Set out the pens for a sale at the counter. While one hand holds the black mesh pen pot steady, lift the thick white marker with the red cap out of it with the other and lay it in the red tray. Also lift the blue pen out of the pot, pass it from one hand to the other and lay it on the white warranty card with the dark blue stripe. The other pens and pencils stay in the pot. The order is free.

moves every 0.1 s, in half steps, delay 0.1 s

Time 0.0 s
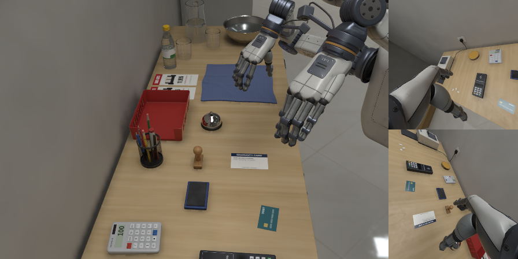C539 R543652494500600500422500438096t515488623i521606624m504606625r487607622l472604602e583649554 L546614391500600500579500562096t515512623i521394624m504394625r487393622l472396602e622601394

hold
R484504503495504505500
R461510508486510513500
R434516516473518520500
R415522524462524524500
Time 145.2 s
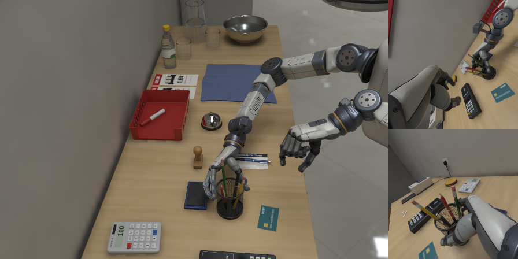C539 R516706429524551417405495469090t515495624i521599625m504600625r487600622l472599605e564667531 L554666414468589468594525475019t515477625i515430626m506456574r490460566l479461560e632633367

hold
Rt500502500i500499500m500498500r500499500l500499500
R498500498t500505501i500497501r500497500l500498501
Rt500503500i500497500m500497500
Rt500508501i500495501
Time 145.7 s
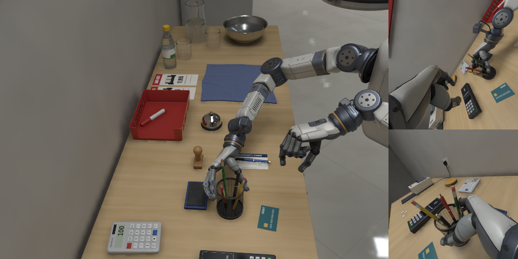C539 R516706429524551417405495469085t515498625i521597626m504598625r487597622l472598606e564668530 L554666414468589468594525475019t515477625i515430626m506456574r490460566l479461560e632633367

Rt500500499i500499499
Rt500504500i500498500m500497500r500498500l500498501
Rt500510501i500496501m500496500r500494500l501495502
Rt500519500i500490501m500492500r500497500l500498501
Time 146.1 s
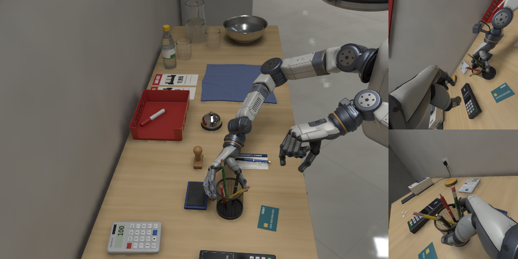C539 R516706429524551417405495469078t515502625i521594626m504595625r487595622l472596607e564668530 L554666414468589468594525475019t515477625i515430626m506456574r490460566l479461560e632633367

Rt500516500m500494500r500494500l500495502
Rt501518500i500488501m500494500l500497501
Rt501521500i500487501m500493500
Rt501522499
Rt501523499
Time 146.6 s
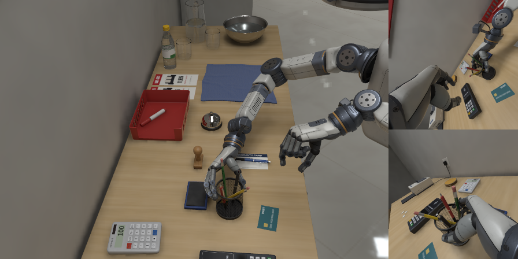C539 R516706429524551417405496469074t515504625i521593626m504593625r487590622l472591609e564667530 L554666414468589468594525475019t515477625i515430626m506456574r490460566l479461560e632633367

Rt501524498i499486500
hold
hold
Rm500492500r500497500l500499500
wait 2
R500494502
R500488502
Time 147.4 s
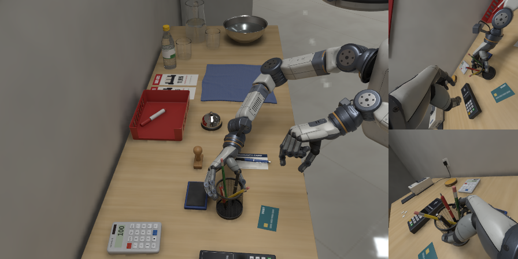C539 R516705429525551418405496469074t515504625i521592626m504593625r487589622l472590608e564667531 L554666414468589468594525475019t515477625i515430626m506456574r490460566l479461560e632633367

R496480503
R493478506500502500500
R490478510500504500500
R486478513500504500500
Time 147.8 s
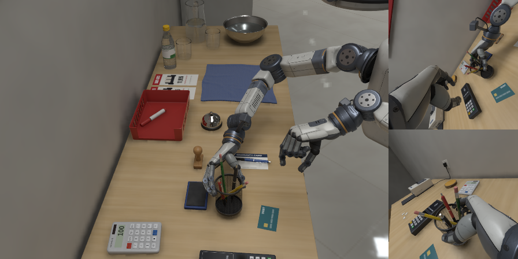C539 R515701430523551417405496470074t515504625i521592625m504593625r487589622l472590608e563664532 L554666414468589468594525475019t515477625i515430626m506456574r490460566l479461560e632633367

R485480515500504500500
R483482518500506500500
R482486520500508500500t500524499
R480490521500508500500
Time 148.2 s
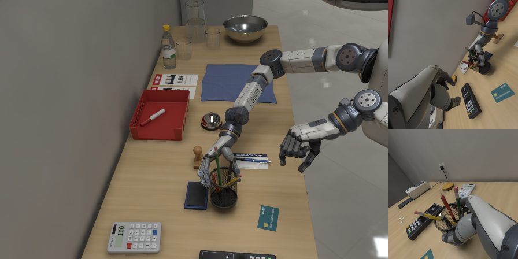C539 R511697434520551416403496475074t515504625i521592625m504593625r487589622l472590608e563660534 L554666414468589468594525475019t515477625i515430626m506456574r490460566l479461560e632633367

R480492521500506500500
R480492521500506500500
R480492521500506500500
R480494521500508500500
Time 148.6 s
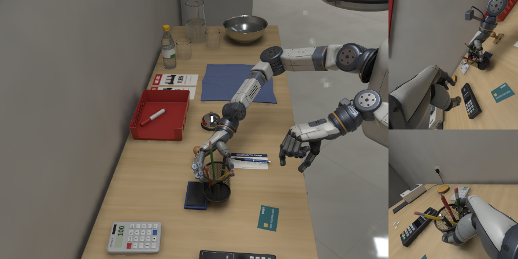C539 R506696439516551415402496479074t515504625i521592626m504592625r487589622l472590608e563659535 L554666414468589468594525475019t515477625i515430626m506456574r490460566l479461560e632633367

R482496520500508500500
R480496521500508500500
R478496521500508500500
R480496521500506500500
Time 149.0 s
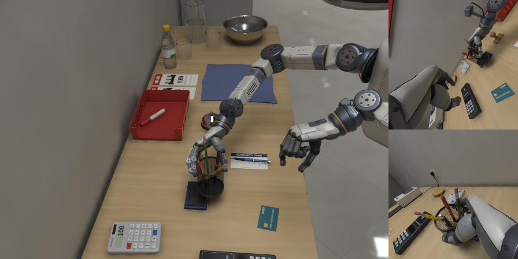C539 R502695443510551415401496485074t515504625i521592626m504592625r487589622l472590608e564657537 L554666414468589468594525475019t515477625i515430626m506456574r490460566l479461560e632633367

R480496521500506500500
R480498521500508500500
R480498521500508500500
R480498521500506500500
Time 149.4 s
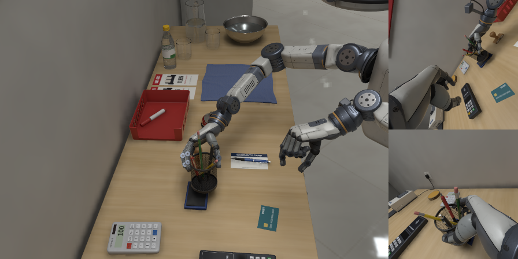C539 R497694447506551414401496491074t515504625i521592626m504592625r487589622l472590608e564656537 L554666414468589468594525475019t515477625i515430626m506456574r490460566l479461560e632633367

R480498521500506500500
R480498521500508500500
R480498521500508500500
R480498521500508502500
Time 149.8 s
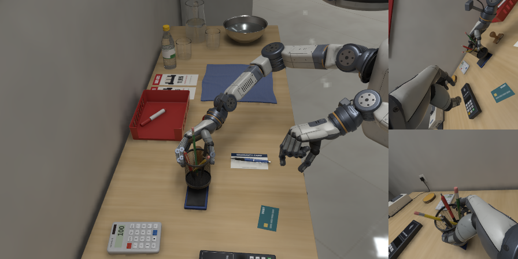C539 R492694452501551414400496496074t515504625i521592625m504592625r487589622l472590608e564656538 L554666414468589468594525475019t515477625i515430626m506456574r490460566l479461560e632633367

R480500521500508500500
R480498521500508500500
R482498520500506500500
R483498518500506500500
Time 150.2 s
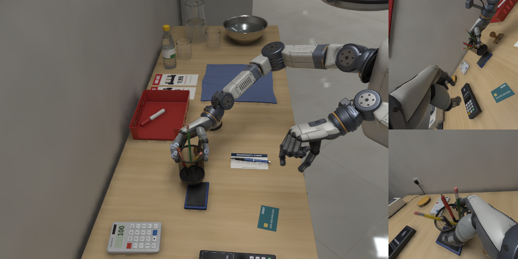C539 R488694456497551414400496501074t514504625i521592626m504592625r487589622l472590608e565656538 L554666414468589468594525475019t515477625i515430626m506456574r490460566l479461560e632633367

R486500513500504500500
R488498511500504500500
R495500505500502500500
hold
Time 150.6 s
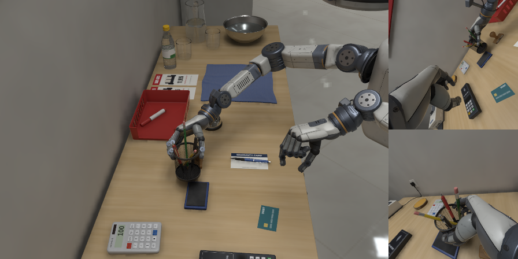C539 R485694458494551414400496504074t514504625i521592625m504592625r487589622l472590608e564656538 L554666414468589468594525475019t515477625i515430626m506456574r490460566l479461560e632633367

hold
hold
R497500505500502500500
R491500508
R486498513500504500500
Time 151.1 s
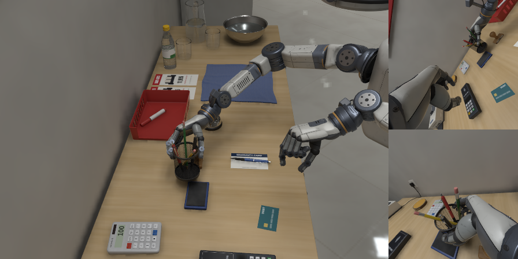C539 R484694459493551414400496505074t514504625i521592625m504592625r487589622l472590608e565657538 L554666414468589468594525475019t515477625i515430626m506456574r490460566l479461560e632633367

R487500515500506500500
R483498518500506500500
R479498519500506500500t502525499
R479500519500508500500
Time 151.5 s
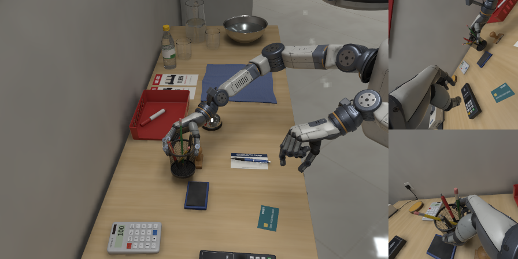C539 R480694463490551415401496509074t515504625i521592625m504592625r487589622l472590608e564657537 L554666414468589468594525475019t515477625i515430626m506456574r490460566l479461560e632633367

R479498519500508500500
R480498521500508500500
R480500521500508500500
R480500521500506500500
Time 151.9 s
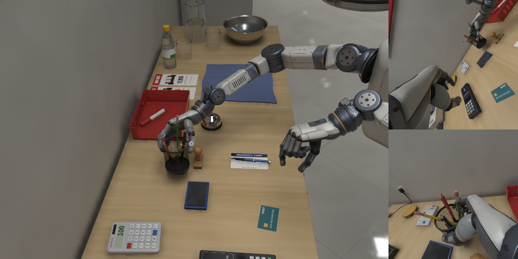C539 R476694467485551415401496515074t515504625i521592625m504592625r487589622l472590608e564657537 L554666414468589468594525475019t515477625i515430626m506456574r490460566l479461560e632633367

R480500521500506500500
R479500519500508500500
R479500519500508500500
R480500521500508500500
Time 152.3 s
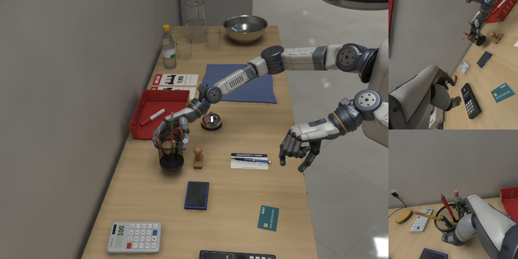C539 R471694471480551416402496520074t515504625i521592625m504592625r487589622l472590608e563659536 L554666414468589468594525475019t515477625i515430626m506456574r490460566l479461560e632633367

R480500521500506500500
R479500519500506500500
R479502519500508500500
R480502521500508502500
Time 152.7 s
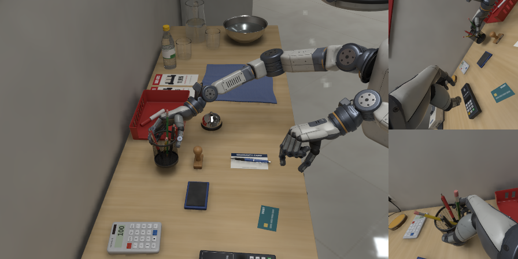C539 R466694476476551417403496526074t515504625i521592625m504592625r487589622l472590608e563660534 L554666414468589468594525475019t515477625i515430626m506456574r490460566l479461560e632633367

R482502520500508502500e494502493
R481504518500508500500e494502491
R479504519500506500500e493504487
R479506519500506500500
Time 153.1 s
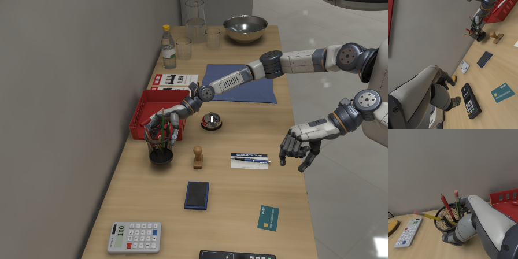C539 R461695480472551419405496531074t515504625i521592625m504592625r487589622l472590608e561661531 L554666414468589468594525475019t515477625i515430626m506456574r490460566l479461560e632633367

R479506519500508500500
R481506518500508500500 L500500500
R481508518500508500500
R481512516500506500500
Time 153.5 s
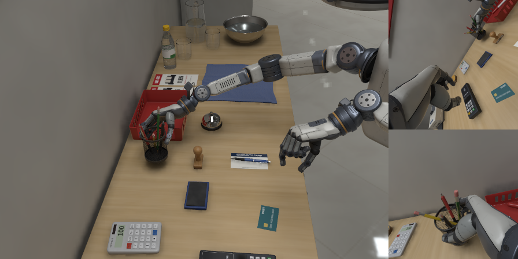C539 R457696484467551421407496536074t515504625i521592625m504592625r487589622l472590608e560663528 L554666414468589468594525475019t515477625i515430626m506456574r490460566l479461560e632633367

R481514516500506500500
R484516513500506500500
R490516510500504500500
R493516507
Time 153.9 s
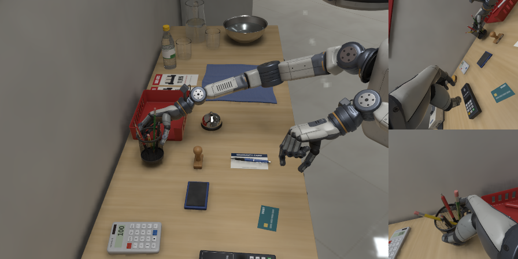C539 R453700487464551422408496539074t515504625i521592625m504592625r487589622l472590608e559666523 L554666414468589468594525475019t515477625i515430626m506456574r490460566l479461560e632633367

R495514505500502500500
R498512500
R498510502
R500508500
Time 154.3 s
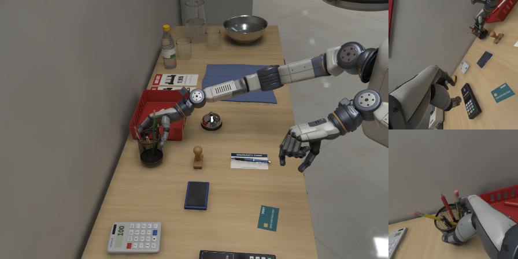C539 R452703488463551422408496540074t515504625i521592625m504592625r487589622l472590608e558668520 L554666414468589468594525475019t515477625i515430626m506456574r490460566l479461560e632633367

hold
hold
hold
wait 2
R500500500502500500500
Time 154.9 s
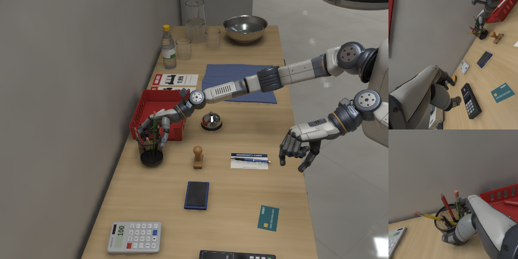C539 R452703488463551422409496540074t515504625i521592625m504592625r487589622l472590608e558668520 L554666414468589468594525475019t515477625i515430626m506456574r490460566l479461560e632633367

R500500498504500499500
R500500498
R500500498502500500500
R500502498504500499500
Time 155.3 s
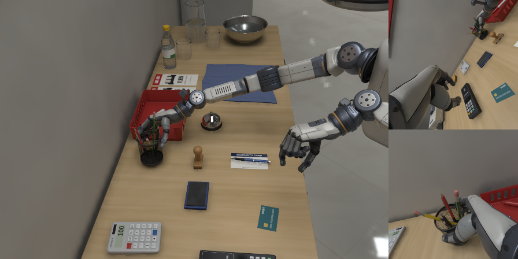C539 R452704487464553423408495540074t515504625i521592625m504592625r487589622l472590608e558667520 L554666414468589468594525475019t515477625i515430626m506456574r490460566l479461560e632633367

hold
R500500498502500502500
R500500498502500502500
R502504498502500500500
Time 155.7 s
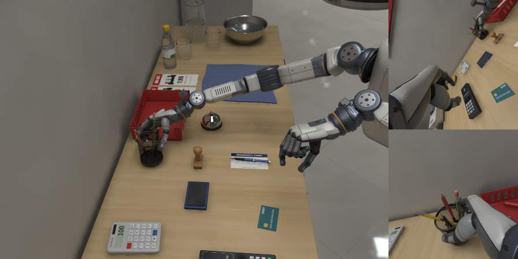C539 R452704487463555425409494540074t515504625i521592625m504592625r487589622l472590608e558667520 L554666414468589468594525475019t515477625i515430626m506456574r490460566l479461560e632633367

hold
R500502502
R500502502
R500504500
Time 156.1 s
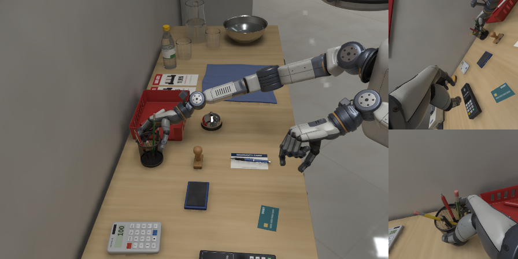C539 R452705487464555425409494540074t515504625i521592625m504592625r487589622l472590608e558667520 L554666414468589468594525475019t515477625i515430626m506456574r490460566l479461560e632633367

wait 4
Rt500522499m501493500
Rt500520499i500489501m501494500
R500500500t500514500i500492501m501496500r500499500l500499501
Rt500505500i500497500m500499500l500500501
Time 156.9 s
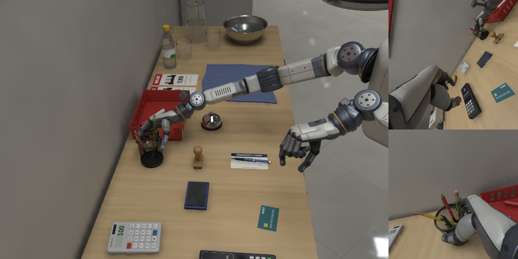C539 R452705487464555425409494540074t515504625i521592626m504592625r487589622l472590608e558667519 L554666414468589468594525475019t515477625i515430626m506456574r490460566l479461560e632633367

Rt500499500i500501500m499501500r500501500l500501500
Rr500502500
Rr500501500l500503499
Rt500499500i500502500m500502500r500503500l500503499
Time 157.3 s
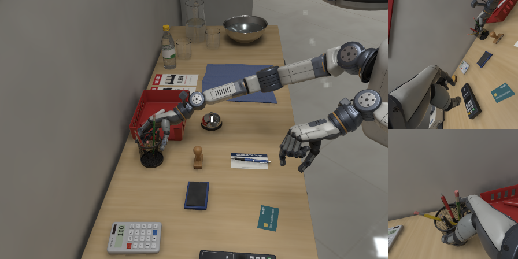C539 R452705487463555425409494540078t515501625i521594625m503594625r487590622l472590609e558667519 L554666414468589468594525475019t515477625i515430626m506456574r490460566l479461560e632633367

Rt500498500m500503500
hold
Rt500495500i500505500m500506500r500509500l500508497
Rt500489499i500507500m501510500r500512500l500510495
hold
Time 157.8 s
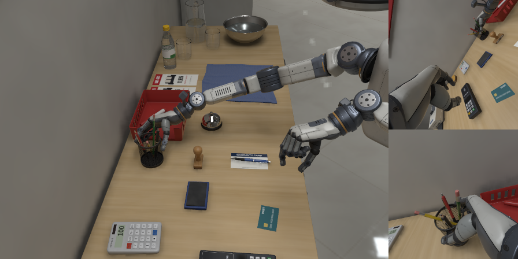C539 R452705487463555425409494540091t515495625i521601625m503601626r487599622l472597606e558667519 L554666414468589468594525475019t515477625i515430626m506456574r490460566l479461560e632633367

Rt500493499i500505499r500507499l500507496
Rt500497499l499505497
hold
R500500502
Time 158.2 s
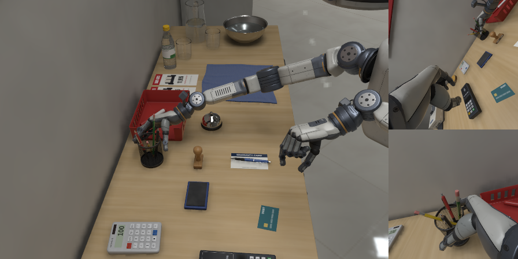C539 R452705487463555425409494540096t515488623i521605624m504606625r487606621l473601604e558667519 L554666414468589468594525475019t515477625i515430626m506456574r490460566l479461560e632633367

R506494511
R511488522
R516482538
R520476545
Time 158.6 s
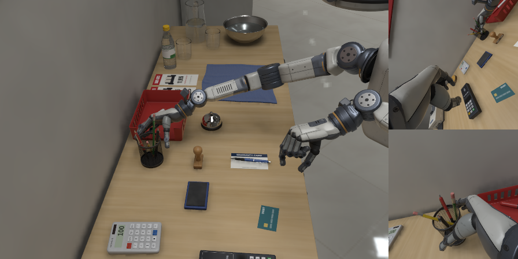C539 R454703491463555425409494540096t515488623i521605624m504606625r487606621l472601604e560666525 L554666414468589468594525475019t515477625i515430626m506456574r490460566l479461560e632633367

R522472548
R522472548
R521476543
R517480535
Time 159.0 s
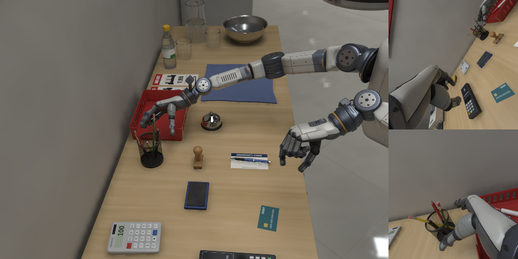C539 R459697501464555425409494540096t515488623i521605624m504606625r487606621l472601604e565661536 L554666414468589468594525475019t515477625i515430626m506456574r490460566l479461560e632633367

R508488521
hold
hold
hold
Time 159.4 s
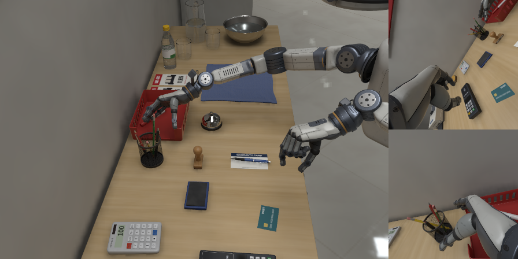C539 R460696504464555425408494540096t515488623i521605624m504606625r487606621l472602604e566660538 L554666414468589468594525475019t515477625i515430626m506456574r490460566l479461560e632633367

hold
Ri499500500m500494500r500499501
Ri497500500m500474495r500479501l500496502
Ri495500499m501444473r501447486l503465504
Rm502446455r502439461l507441485
Rm504467459r502458447l506445457
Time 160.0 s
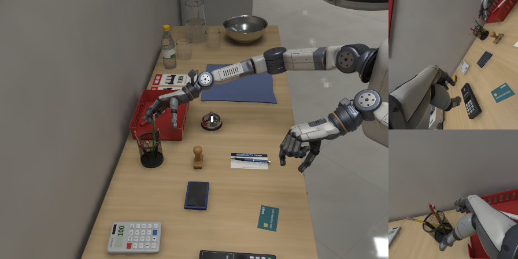C539 R460696504464555425408494540081t515488623i517605624m502563611r487568617l473580610e566660538 L554666414468589468594525475019t515477625i515430626m506456574r490460566l479461560e632633367

Ri499501500m502491478r502484462l505473456
Rm500499491l501497472
Rm500500495r501500498l500501489
Rt500504501i499497501r500501496
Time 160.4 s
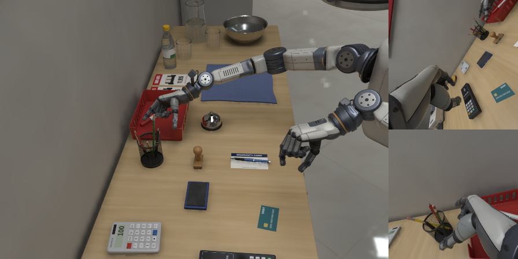C539 R460696504464555425408494540072t515488623i516606624m506544578r490539570l479539564e566660538 L554666414468589468594525475019t515477625i515430626m506456574r490460566l479461560e632633367

R502490498509496502500t500517502i499488502
R503474495519488504500l500500499
R505456495530480508500t500513500i500487500
R509444496539472510500t500509500i500490500
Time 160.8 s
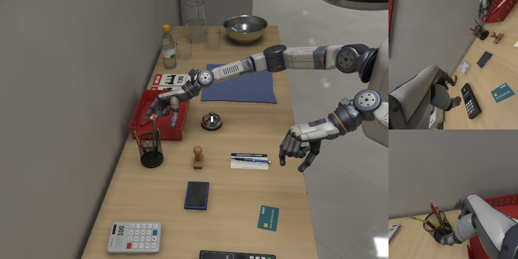C539 R461692503467562428406488533051t515503625i515594626m506544575r490540567l479539560e566655539 L554666414468589468594525475019t515477625i515430626m506456574r490460566l479461560e632633367

R511436492545468511500t500510500i500490500
R510434490551466512500t500513500i500488500
R510440488553466511500t500511500i500489500
R511448483551466512500t500509500i500489500
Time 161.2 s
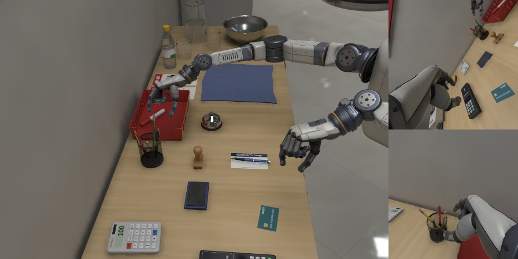C539 R463679503475582448404473503032t515515625i515581626m506544575r490540567l479539560e564648540 L554666414468589468594525475019t515477625i515430626m506456574r490460566l479461560e632633367

R510454478551464512500t500509500i500488500
R509460474551464512500t500508500i500494500
R506466472551466512500t500504500i500494500
R506474468551466512500t500501499i500496499m500500499r500500499
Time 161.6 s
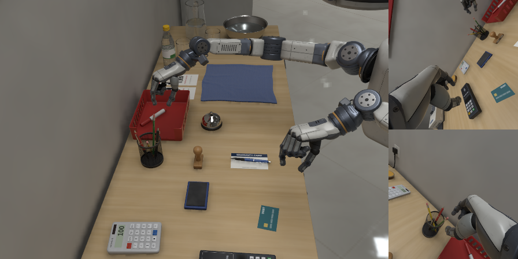C539 R466670499477595478411470466016t515526625i515569626m506544575r490540567l479539560e560647535 L554666414468589468594525475019t515477625i515430626m506456574r490460566l479461560e632633367

R505480464551466512500t500506498i501491498m500500497r500500497l500500498
R506486462552464514500t500501500i500499500m500499500r500500499l501500500
R506494460552464514500m500500501l500500501
R504502458551466512500r500500501l500500501
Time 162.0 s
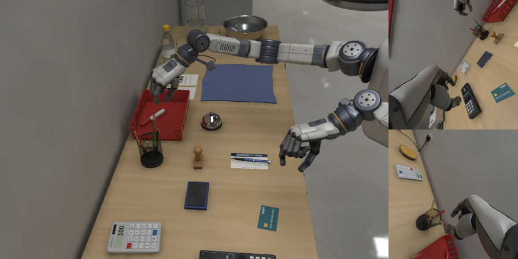C539 R467666493469595509426482435010t515529624i515564625m506543573r490540565l479539559e555647528 L554666414468589468594525475019t515477625i515430626m506456574r490460566l479461560e632633367

R501508455553466511500
R500514453553466511500
R500522451551466512500
R499530447551464512500
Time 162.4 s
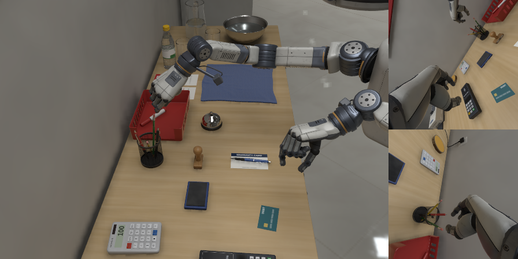C539 R466668484455582536447508416013t515527625i515567626m506544575r490540566l478539560e551648519 L554666414468589468594525475019t515477625i515430626m506456574r490460566l479461560e632633367

R497540445551466512500
R495546446551466512500
R491552449549468510500
R489552455543472510500
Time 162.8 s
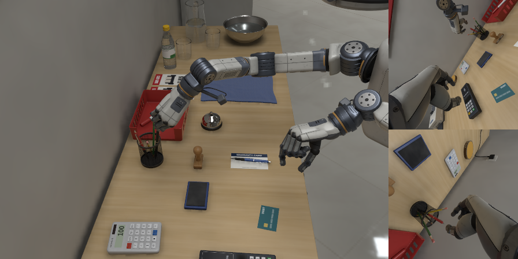C539 R465676472437559550468538414013t515527625i515567626m506544575r490540566l478539560e549651510 L554666414468589468594525475019t515477625i515430626m506456574r490460566l479461560e632633367

R489550466534476507500
R487542478526482505500
R492526489515490503500
R497510496
